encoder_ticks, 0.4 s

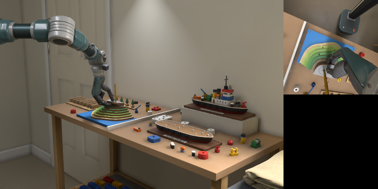R joints 96 63 -121 86 90 -61 -130, 549 -417 884, 60 -30 -74, -66 33 -67, 12, tips 14 33 124, 24 59 126, 7 60 126, -10 43 56, -22 42 51. Torso joints 729. Base. Camera -660 -1551 1279, 77 60 -21, 61 -79 0
3145,2769,666,3031,3073,1353,566,12,14,33,124,24,59,126,7,60,126,-10,43,56,-22,42,51,729,0,0,2048

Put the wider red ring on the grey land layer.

3167,2798,667,3098,3046,1331,608,58,15,8,124,24,84,126,7,85,125,-10,40,63,-22,41,55,729,0,0,2048
